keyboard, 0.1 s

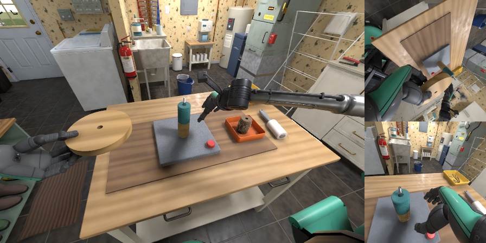R 86 345 440, -41 89 18, 34 -3 94, 69, tips 15 5 125, 21 90 126, 4 88 125, -13 89 122, -28 87 109. L -254 258 223, 86 -12 50, -4 -99 -16, 13, tips 15 -32 125, 21 -61 125, 3 -59 125, -13 -57 122, -28 -57 109. Base. Head -19 40. Camera 553, 1 67 74, 100 -1 0

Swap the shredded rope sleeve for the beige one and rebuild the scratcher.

R> d6 f6 s5 k1 q3 l3 x5 thumb 0 2 0 index 0 -1 0 ring 0 -1 0 L> d16 f2 w16 x12
